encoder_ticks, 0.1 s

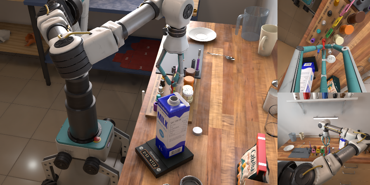R joints 114 61 -93 119 105 -98 54, 508 -280 1043, 0 0 -100, 100 8 0, 5, tips 0 -9 198, 8 4 199, -7 4 198. Torso joints 319. Base. Camera 582 -1231 1770, -16 76 -63, 98 21 0
3342,2743,986,3405,3245,932,2665,5,0,-9,198,8,4,199,-7,4,198,319,0,0,2048

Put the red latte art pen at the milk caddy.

3340,2746,986,3403,3247,936,2667,0,0,2,194,-6,-6,193,5,-3,193,319,0,0,2048
